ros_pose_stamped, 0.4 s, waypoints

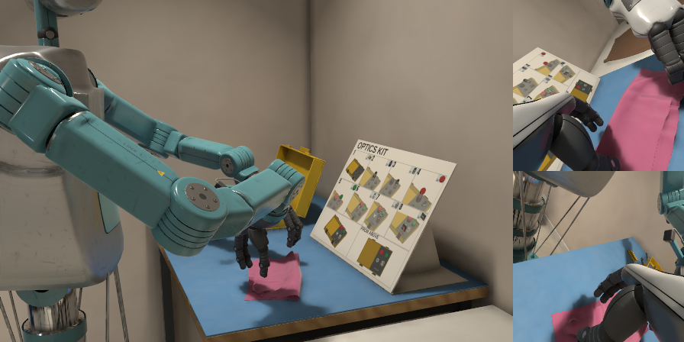R 419 -24 57, 5 -2 -100, -41 91 -4, 54, tips 15 13 125, 21 81 126, 4 81 126. L 504 128 59, 5 -9 -99, -77 63 -10, 53, tips 15 -13 125, 21 -81 126, 4 -81 125. Base. Camera 249 -1112 480, 16 97 -19, 98 -17 -3
right_pose: {position: {x: 0.4191, y: -0.0242, z: 0.0574}, orientation: {x: -0.211, y: 0.977, z: -0.015, w: 0.020}}
right_gripper: {position: 0.0537}
right_thumb: {thumb_x: 0.0151, thumb_y: 0.0126, thumb_z: 0.1246}
right_index: {index_x: 0.0210, index_y: 0.0811, index_z: 0.1257}
right_middle: {middle_x: 0.0040, middle_y: 0.0814, middle_z: 0.1257}
left_pose: {position: {x: 0.5041, y: 0.1281, z: 0.0585}, orientation: {x: -0.426, y: 0.903, z: -0.052, w: 0.002}}
left_gripper: {position: 0.0534}
left_thumb: {thumb_x: 0.0151, thumb_y: -0.0127, thumb_z: 0.1245}
left_index: {index_x: 0.0215, index_y: -0.0808, index_z: 0.1257}
left_middle: {middle_x: 0.0045, middle_y: -0.0812, middle_z: 0.1254}
base: {forward: 0.0000, left: 0.0000, turn_left: 0.000}

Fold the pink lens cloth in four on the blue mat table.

right_pose: {position: {x: 0.4205, y: 0.0107, z: 0.0567}, orientation: {x: -0.047, y: 0.999, z: 0.001, w: 0.026}}
right_thumb: {thumb_x: 0.0151, thumb_y: 0.0124, thumb_z: 0.1246}
right_index: {index_x: 0.0209, index_y: 0.0809, index_z: 0.1258}
right_middle: {middle_x: 0.0040, middle_y: 0.0815, middle_z: 0.1257}
left_pose: {position: {x: 0.5289, y: 0.0868, z: 0.0588}, orientation: {x: -0.200, y: 0.980, z: -0.004, w: 0.000}}
left_gripper: {position: 0.0536}
left_thumb: {thumb_x: 0.0152, thumb_y: -0.0124, thumb_z: 0.1245}
left_index: {index_x: 0.0214, index_y: -0.0810, index_z: 0.1257}
left_middle: {middle_x: 0.0045, middle_y: -0.0813, middle_z: 0.1254}
base: {forward: -0.0001, left: 0.0002, turn_left: 0.000}
